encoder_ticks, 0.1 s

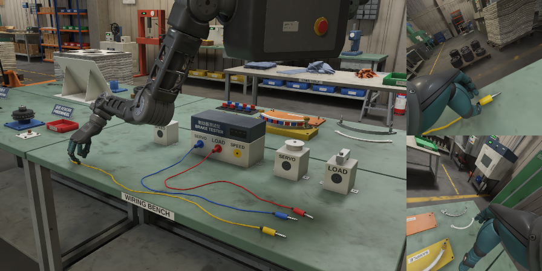R joints -4 122 1 126 -85 96 -28, 363 -460 431, 8 3 -100, -42 -91 -6, 96, tips 15 -12 123, 21 106 124, 4 106 125, -13 107 122. L joints 9 18 3 74 -21 -91 116, 458 527 35, 16 11 -98, 48 -88 -2, 22, tips 15 -29 124, 23 -66 125, 7 -66 125, -10 -40 66. Torso joints 504. Base. Camera -854 689 536, 84 -43 -32, -45 -89 1
1997,3438,2059,3487,1081,3141,1730,96,15,-12,123,21,106,124,4,106,125,-13,107,122,2154,2258,2081,2895,1806,1012,3367,22,15,-29,124,23,-66,125,7,-66,125,-10,-40,66,504,0,0,2048

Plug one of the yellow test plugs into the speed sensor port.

1998,3438,2058,3487,1081,3141,1729,96,15,-12,123,21,106,124,4,106,125,-13,107,122,2217,2263,2081,2810,1831,987,3311,17,16,-31,123,24,-64,125,7,-65,124,-10,-40,66,504,0,0,2048
